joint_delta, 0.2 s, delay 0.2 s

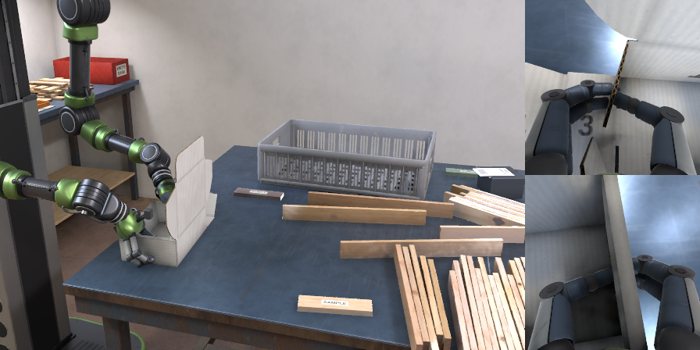R joints -6 -13 99 42 -60 64, 491 -121 5, 58 -2 -82, 8 -99 8, 4, tips 0 -5 123, 12 15 128, -12 16 127. L joints -11 -19 102 45 -40 68, 487 120 21, 69 7 -72, 13 -99 2, 0, tips 0 6 127, 12 -7 129, -12 -10 132. Torso joints 684. Base. Camera 1251 -1221 717, -36 87 -34, 93 38 -1

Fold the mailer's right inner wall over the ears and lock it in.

R494495485501525475497t500506498i500489497m500493499 L533554639395163797512t500511500i500490500m500491499 T499 B500500500
